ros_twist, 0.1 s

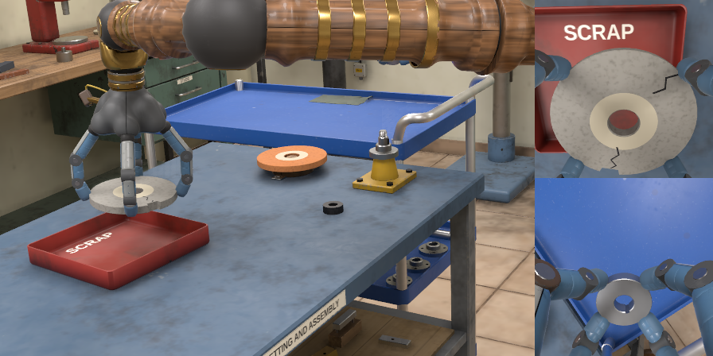R 891 -153 204, 39 4 -92, -80 -47 -36, 52, tips 0 -36 178, 36 0 178, 0 36 178, -36 0 178. L 706 602 110, 6 3 -100, 86 -50 4, 142, tips 0 82 179, 82 1 179, 0 -79 179, -79 1 179. Camera -636 1204 585, 80 -52 -31, -57 -82 -8

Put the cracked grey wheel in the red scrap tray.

right_twist: {linear: {x: 0.000, y: -0.001, z: 0.000}, angular: {x: 0.00, y: 0.00, z: 0.00}}
right_gripper: {position: 0.037}
right_thumb: {thumb_x: 0.000, thumb_y: 0.000, thumb_z: 0.000}
right_index: {index_x: 0.000, index_y: 0.000, index_z: 0.000}
right_middle: {middle_x: 0.000, middle_y: 0.000, middle_z: 0.000}
right_ring: {ring_x: 0.000, ring_y: 0.000, ring_z: 0.000}
left_twist: {linear: {x: 0.013, y: 0.125, z: -0.187}, angular: {x: -0.06, y: 0.18, z: 0.04}}
left_gripper: {position: 0.127}
left_thumb: {thumb_x: 0.000, thumb_y: 0.000, thumb_z: 0.000}
left_index: {index_x: 0.000, index_y: 0.000, index_z: 0.000}
left_middle: {middle_x: 0.000, middle_y: 0.000, middle_z: 0.000}
left_ring: {ring_x: 0.000, ring_y: 0.000, ring_z: 0.000}
